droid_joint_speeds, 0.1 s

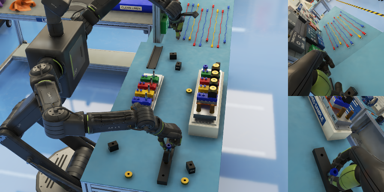R joints 100 61 -102 81 110 -52 -24, 566 -326 52, 0 1 -100, 78 63 1, 14, tips 15 31 125, 24 60 125, 6 60 126, -10 40 66, -22 39 59. L joints 130 42 -134 90 86 -98 123, 508 387 131, 0 3 -100, -3 -100 -3, 24, tips 17 -20 106, 16 -74 107, 7 -44 74, -10 -40 66, -21 -39 60. Torso joints 335. Base. Camera 722 -1368 1122, -18 77 -62, 98 21 -3

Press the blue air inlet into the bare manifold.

[0.02, 0.01, 0.01, 0.01, 0.00, -0.02, 0.01, 0.99, 0.000, 0.000, 0.000, 0.000, 0.000, 0.000, 0.000, 0.000, 0.000, 0.000, 0.000, 0.000, 0.000, 0.000, 0.000, 0.00, 0.00, 0.00, 0.00, 0.00, 0.00, 0.00, 0.75, 0.000, 0.000, 0.000, 0.000, 0.000, 0.000, 0.000, 0.000, 0.000, 0.000, 0.000, 0.000, 0.000, 0.000, 0.000, 0.000, 0.000, 0.000, 0.00]
